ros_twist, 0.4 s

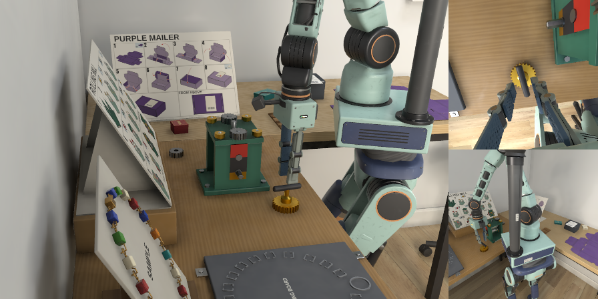R 209 282 98, 1 0 -100, 46 -89 0, 32. Base. Camera 193 1386 633, 14 -90 -41, -99 -16 3

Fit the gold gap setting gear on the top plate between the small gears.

twist: {linear: {x: 0.001, y: 0.000, z: -0.077}, angular: {x: 0.00, y: 0.00, z: 0.00}}
gripper: {position: 0.032}
cmd_vel: {linear: {x: 0.000, y: 0.000}, angular: {z: 0.000}}
